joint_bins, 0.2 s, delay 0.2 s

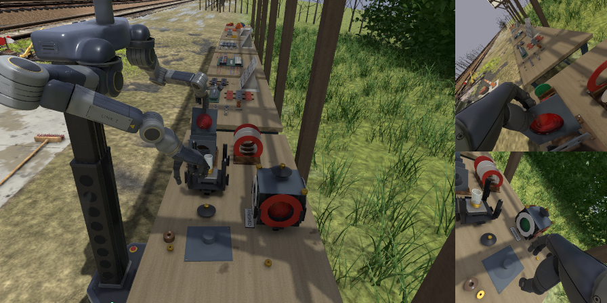R joints 96 101 -116 119 99 -26 -17, 364 -318 301, 0 -1 -100, 87 50 0, 58, tips 15 10 124, 24 83 125, 6 83 125, -10 40 66, -21 39 59. L joints 83 57 -102 115 18 -115 114, 347 411 256, 0 8 -100, 0 -100 -8, 0, tips 15 -42 122, 23 -52 125, 6 -57 127, -10 -43 56, -22 -42 51. Torso joints 819. Base. Camera 480 -1100 841, 0 87 -48, 100 2 5

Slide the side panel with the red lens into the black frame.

128 128 128 128 128 128 128 152 128 128 128 128 128 128 128 128 128 128 128 128 128 128 128 108 161 132 145 166 128 147 0 128 128 128 128 128 128 128 129 127 128 128 128 128 128 128 128 128 128 128
